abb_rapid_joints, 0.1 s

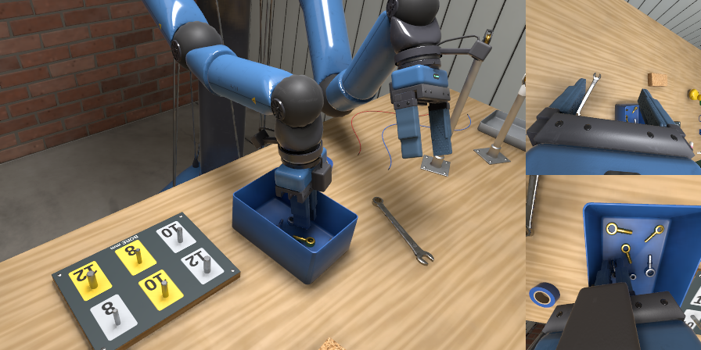R joints -31 61 42 7 -95 -24, 656 154 36, 6 17 -98, 83 -56 -5, 13. L joints 11 39 111 0 -110 -150, 662 327 190, 63 12 -77, 54 -78 32, 94. Torso joints 499. Camera 1185 14 548, -78 9 -62, 6 100 7
T_ROB_R: MoveAbsJ [-30.5,61.0,42.1,6.7,-95.0,-23.9], vmax, fine, tool0;
T_ROB_R: g_MoveTo 13.2;
T_ROB_L: MoveAbsJ [10.8,39.2,110.8,0.0,-110.0,-149.9], vmax, fine, tool0;
T_ROB_L: g_MoveTo 94.0;
Set_torso [498.9];

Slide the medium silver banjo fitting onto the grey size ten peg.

T_ROB_R: MoveAbsJ [-30.6,61.5,40.6,6.6,-94.7,-24.9], vmax, fine, tool0;
